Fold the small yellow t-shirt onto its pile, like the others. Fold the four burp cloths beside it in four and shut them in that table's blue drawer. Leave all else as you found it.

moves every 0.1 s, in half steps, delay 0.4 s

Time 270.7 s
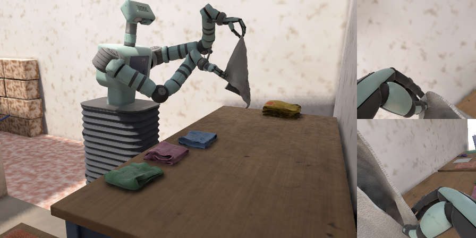C514 R558530614586550492491500400016t513523604i518552605m503552605e476553603 L575481616547587483419550530003t512470605i518452605m503455606e536496693

Rt500502499i500498499m500499499
Rt501510497i499492497m501495498
Rt502516494i499488495m501493497
Rt502517493i499488495m501493497
hold
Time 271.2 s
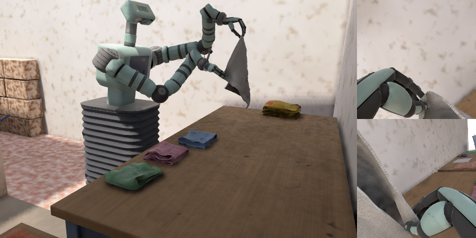C514 R558530614586550492491500400006t513529604i518547605m503547605e476553603 L575481616547587483419550530003t512470605i518452605m503455606e536496693

Rt501513495i499490496m500496498
Rt501512496i499491497
Rt500510496i499492497m500497499
Rt500508497i500493497m500497499
Rt500506498i500494498m500498500
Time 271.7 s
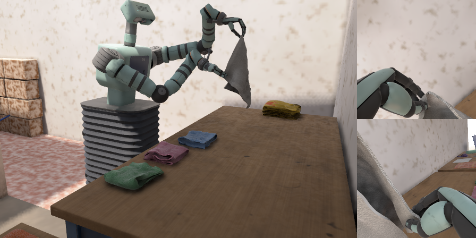C514 R558530614586550492491500400000t514532603i518545605m504544604e476553603 L575481616547587483419550530003t512470605i518452605m503455606e536496693

Rt500504499i500496499
Rm500499500
Rt500503499i500497499
Rt500502499i500498499
Rt500502500
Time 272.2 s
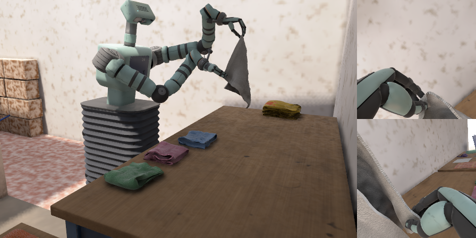C514 R558530614586550492491500400000t514531604i518544605m504543604e476553603 L575481616547587483419550530003t512470605i518452605m503456606e536496693

Rt499501500i499499500
Rm499500500
hold
hold
hold
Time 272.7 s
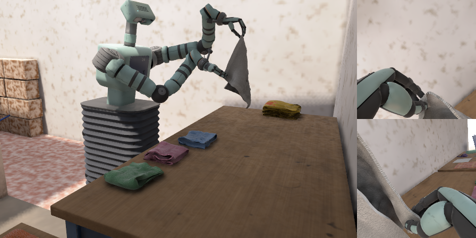C514 R558530614586550492491500400001t513530604i518544605m504543605e476553603 L575481616547587483419550530003t512470605i518452605m503456606e536496693

hold
hold
hold
Rt500501500
hold
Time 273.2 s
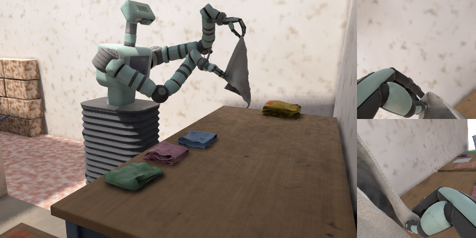C514 R558530614586550492491500400001t513530604i517544605m503543605e476553603 L575481616547587483419550530003t512470605i518452605m503456606e536496693

hold
hold
hold
hold
hold
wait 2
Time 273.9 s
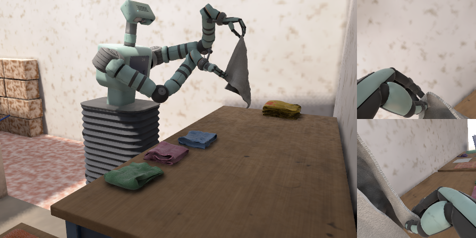C514 R558530614586550492491500400001t513530605i517544605m503543605e476553603 L575481616547587483419550530003t512470605i518452605m503456606e536496693

R496496491501494504500 L498498500498502500500
R493494481500488506500 L499498502499506502500
R493492471501482510500e499500455 L499500504497508505500
R491492463499478513500e501494438 L499502504495508505500
R491490463499476513500e499492440 L501506504495510505500
R493490465500476515500e495492450 L501506506496510507500
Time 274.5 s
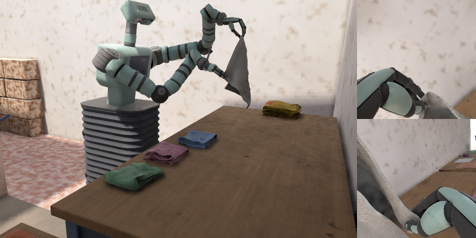C514 R557530613586552495494500400001t513530605i517544605m503543605e475553602 L575482617546587482419550530003t512470605i518452605m503456606e536496694

R494490467498476515500e496490453 L500506506496508507500
R494490468498476515500e497484449 L500508506498508507500
R495490470495478514500e498482451 L501508506498508507500
R497488470495478514500 L503508505498508507500
R499488471493478514500 L501512506498506507500
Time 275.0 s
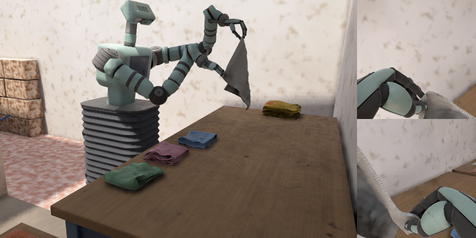C514 R556529605579561511514500401002t513529605i517544605m503543605e475552589 L576483618540588475419546535003t512470605i518452605m503456606e537499698

R499488473491478515500 L501512506498506507500
R497488474491478515500 L501514506498506507500
R498490476491478515500 L501514506498506507500
R500488475489478513500 L501516506500506508500
R502486477488480511500 L503518505500506508500
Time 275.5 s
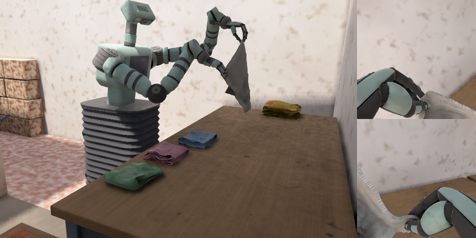C514 R555527596564573524537499407002t513529605i517544605m503543605e474548578 L577487619531590470418541540003t513470605i518452605m503456606e538502701

R502488477488480511500 L503518505498504507500
R501488479486478512500 L501518506498504507500
R501488481486480512500 L501520506500506508500
R501488481486480510500 L503520505500506508500
R502488483486480510500 L503520505500504508500
